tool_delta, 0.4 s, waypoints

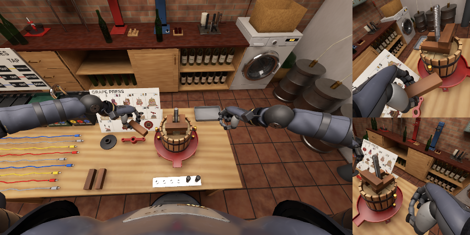R 198 508 315, -38 92 -10, -26 0 97, 0, tips 18 39 106, 20 51 107, 6 44 68, -10 41 61, -21 40 55. L -211 571 359, 14 97 -20, -60 -8 -80, 25, tips 15 -25 124, 24 -65 125, 6 -65 125, -10 -43 55, -22 -42 51. Base. Head 0 55. Camera 831, 0 82 57, 100 0 0

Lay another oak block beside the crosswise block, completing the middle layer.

R500500500500500500501t500501500i500498499m500500500r500500500l500500500 L592375454514507444485t501484496i499508498m500509497r500501500l501500500 B500500500
